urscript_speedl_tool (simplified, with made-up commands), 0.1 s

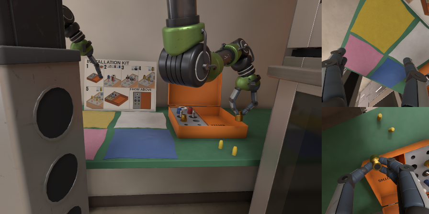R 333 205 718, -6 100 0, -99 -6 14, 11, tips 0 -13 145, 12 16 147, -12 14 147. L -336 110 828, 0 100 0, 83 0 56, 126, tips 0 75 145, 12 -74 147, -12 -74 147. Base. Camera 343, 1 27 96, 100 -5 0

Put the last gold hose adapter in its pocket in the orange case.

right: speedl(in_tool([-0.089, 0.167, 0.008, -0.03, 0.03, -0.18]), a=5)
right: rq_move(255)
right: set_thumb([0.000, 0.000, 0.000])
right: set_index([0.000, 0.000, 0.000])
right: set_middle([0.000, 0.000, 0.000])
left: speedl(in_tool([0.000, 0.000, 0.000, 0.00, 0.00, 0.00]), a=5)
left: rq_move(0)
left: set_thumb([0.000, 0.000, 0.000])
left: set_index([0.000, 0.000, 0.000])
left: set_middle([0.000, 0.000, 0.000])
set_base([0.000, 0.000, 0.00])
